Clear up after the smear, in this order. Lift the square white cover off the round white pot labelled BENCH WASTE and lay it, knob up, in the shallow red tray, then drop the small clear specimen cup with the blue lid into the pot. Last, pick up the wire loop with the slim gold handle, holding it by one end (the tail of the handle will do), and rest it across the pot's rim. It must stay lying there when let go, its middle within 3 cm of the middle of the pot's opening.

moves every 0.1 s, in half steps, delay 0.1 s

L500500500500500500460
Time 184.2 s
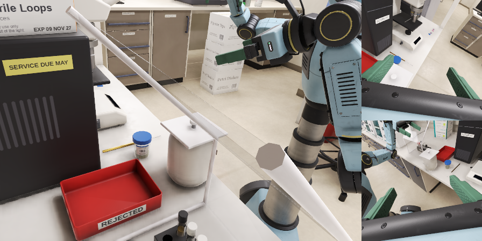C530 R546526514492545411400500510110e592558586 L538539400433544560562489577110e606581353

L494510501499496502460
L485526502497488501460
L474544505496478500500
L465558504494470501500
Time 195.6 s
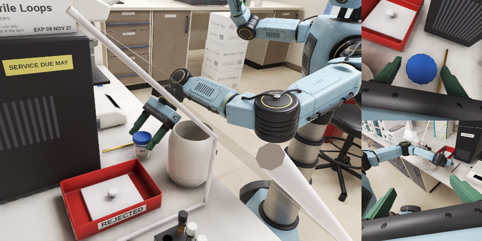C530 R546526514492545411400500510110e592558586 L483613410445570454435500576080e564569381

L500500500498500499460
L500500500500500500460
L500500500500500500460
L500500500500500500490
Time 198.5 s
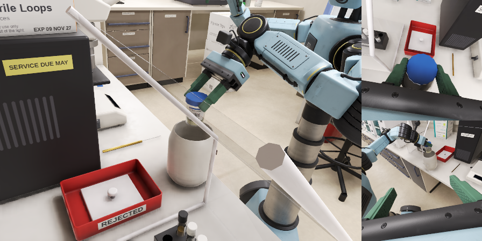C530 R546526514492545411400500510110e592558586 L519569392438569464450500587055e592549351

L500500500
L500504500
L500520500
L500538500
L501552498
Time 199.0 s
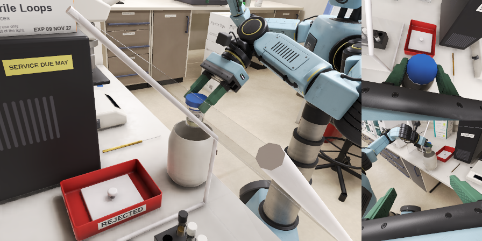C530 R546526514492545411400500510110e592558586 L518571392438570464450500587055e593549351

L501558498
L501552498
L500540500
L502522501
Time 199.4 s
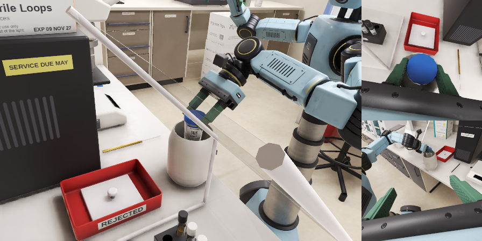C530 R546526514492545411400500510110e592558586 L518583391438570464450500587055e595551350

hold
L500500500
hold
L500500500500500500512
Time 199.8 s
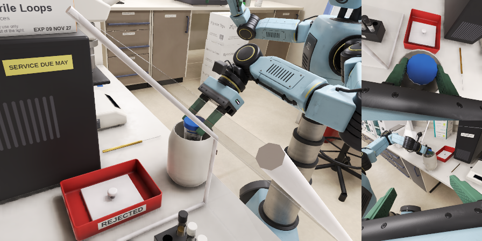C530 R546526514492545411400500510110e592558586 L518586392438570464450500587055e595552350

hold
hold
hold
hold
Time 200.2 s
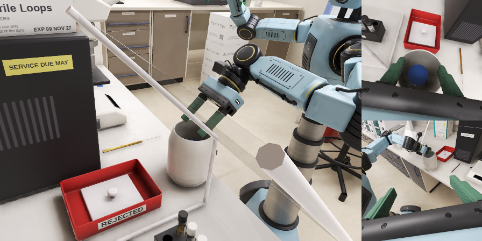C530 R546526514492545411400500510110e592558586 L519586392438570464450500587067e595552350

hold
hold
hold
hold
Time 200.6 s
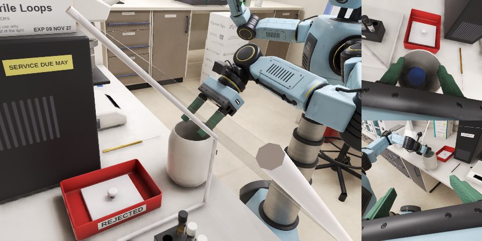C530 R546526514492545411400500510110e592558586 L519586392438570464450500587067e595552350

L487486506501500498477
L471472513502500497500
L449478522504498490500
L431494532508496484500e430508544
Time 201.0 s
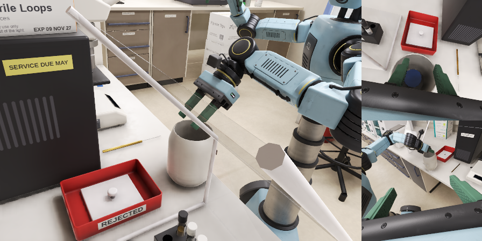C530 R546526514492545411400500510110e592558586 L514582393439571465450500587045e592552352

L420508537512496481500
L415518539512496481500
L417532538511498483500
L421542536507498488500
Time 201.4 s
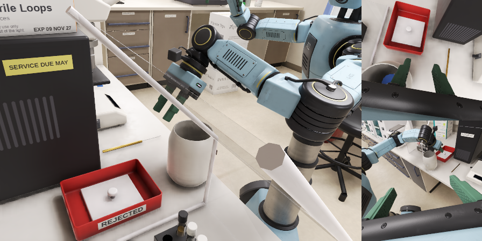C530 R546526514492545411400500510110e592558586 L496585401451582470447500585044e576555364

L423550532504498493500
L424558531503500495500
L427564530
L431566528500500500500
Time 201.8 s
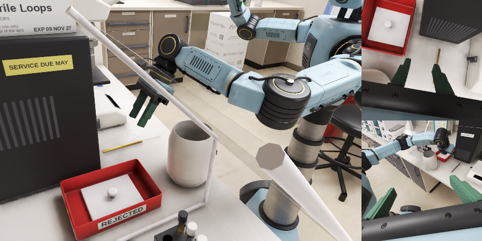C530 R546526514492545411400500510110e592558586 L479596409457586473447500585044e564559378

L436564526
L442558525
L453546518
L469532512
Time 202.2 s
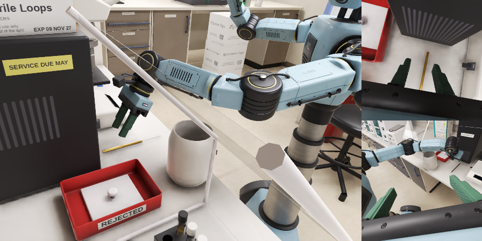C530 R546526514492545411400500510110e592558586 L466609414458587473447500585044e556563394

L485516505
hold
hold
L490512494500500500490
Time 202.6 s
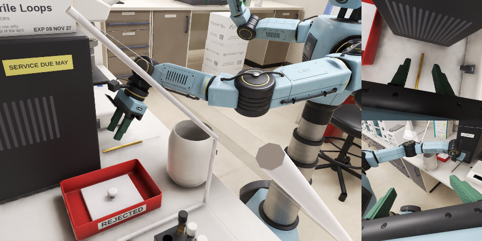C530 R546526514492545411400500510110e592558586 L463612416457586473447500585044e555564400

L479526489
L471540486
L469546485
L479542489499500502500
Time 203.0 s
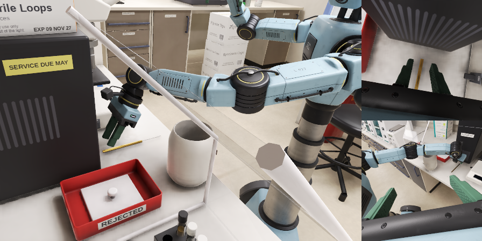C530 R546526514492545411400500510110e592558586 L458618413458586473447500585034e553565406

L490532496
L498518499
hold
hold
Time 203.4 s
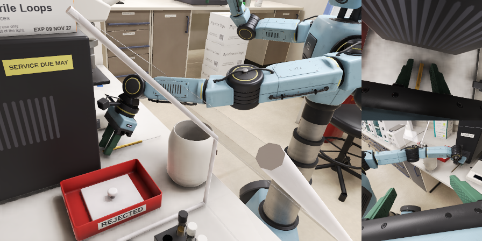C530 R546526514492545411400500510110e592558586 L456624412457586473447500585034e553566414

L500500500500500500465
hold
hold
hold
